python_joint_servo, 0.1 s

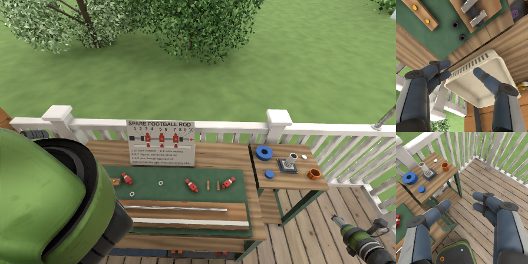R joints 28 -11 132 47 -85 75, 498 -330 356, 67 -22 -71, -30 -95 0, 39, tips 0 -29 146, 12 28 147, -12 28 147. L joints 79 41 53 -39 -80 -90, 143 894 256, 6 20 -98, -96 29 0, 41, tips 0 30 146, 12 -28 147, -12 -28 147. Torso joints 803. Base. Head 29 47. Camera 101 39 1010, 60 33 -73, 48 -88 0
right.servo_j([0.482, -0.194, 2.305, 0.815, -1.487, 1.301])
right.gripper.move(0.039)
right.move_thumb(0.000, -0.029, 0.146)
right.move_index(0.012, 0.028, 0.147)
right.move_middle(-0.012, 0.028, 0.147)
left.servo_j([1.383, 0.715, 0.930, -0.678, -1.398, -1.570])
left.gripper.move(0.041)
left.move_thumb(0.000, 0.030, 0.146)
left.move_index(0.012, -0.028, 0.147)
left.move_middle(-0.012, -0.028, 0.147)
torso.move(0.803)
base.move(0.000, 0.000, 0.000)
head.move(0.498, 0.819)

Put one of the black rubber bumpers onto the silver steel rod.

right.servo_j([0.481, -0.201, 2.288, 0.816, -1.470, 1.285])
right.gripper.move(0.040)
right.move_thumb(0.000, -0.029, 0.145)
right.move_index(0.012, 0.027, 0.146)
right.move_middle(-0.012, 0.027, 0.146)
left.servo_j([1.383, 0.719, 0.904, -0.681, -1.381, -1.555])
left.gripper.move(0.042)
left.move_index(0.012, -0.029, 0.147)
left.move_middle(-0.012, -0.029, 0.147)
torso.move(0.778)
